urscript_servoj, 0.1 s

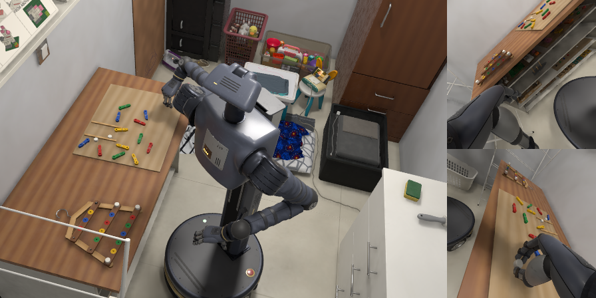R joints -56 12 88 76 93 -94 -101, -116 -587 73, 0 -1 -100, 98 18 0, 12, tips 15 33 124, 24 60 125, 6 60 125, -10 40 58, -21 40 53. L joints -45 10 -2 140 35 -71 -55, 199 137 35, 0 0 -100, -50 86 0, 96, tips 15 12 123, 21 -106 124, 4 -106 125, -13 -107 122, -28 -104 102. Torso joints 733. Base. Camera 870 747 1622, -49 -46 -74, -77 63 11
servoj([-0.9804, 0.2036, 1.5347, 1.3285, 1.6210, -1.6433, -1.7615]) # right
rq_move(223) # right
set_thumb([0.015, 0.033, 0.124]) # right
set_index([0.024, 0.060, 0.125]) # right
set_middle([0.006, 0.060, 0.125]) # right
set_ring([-0.010, 0.040, 0.058]) # right
set_little([-0.021, 0.040, 0.053]) # right
servoj([-0.7921, 0.1761, -0.0366, 2.4371, 0.6142, -1.2371, -0.9588]) # left
rq_move(0) # left
set_thumb([0.015, 0.012, 0.123]) # left
set_index([0.021, -0.106, 0.124]) # left
set_middle([0.004, -0.106, 0.125]) # left
set_ring([-0.013, -0.107, 0.122]) # left
set_little([-0.028, -0.104, 0.102]) # left
set_torso([0.733])
set_base([0.000, 0.000, 0.0000])

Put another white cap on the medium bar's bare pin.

servoj([-0.9415, 0.1160, 1.4994, 1.5505, 1.5984, -1.6059, -1.6239]) # right
rq_move(255) # right
set_thumb([0.016, 0.047, 0.120]) # right
set_index([0.023, 0.053, 0.123]) # right
set_middle([0.006, 0.054, 0.123]) # right
set_ring([-0.010, 0.041, 0.057]) # right
set_little([-0.021, 0.040, 0.052]) # right
servoj([-0.7924, 0.1763, -0.0361, 2.4369, 0.6154, -1.2367, -0.9591]) # left
set_base([0.000, 0.000, 0.0003])
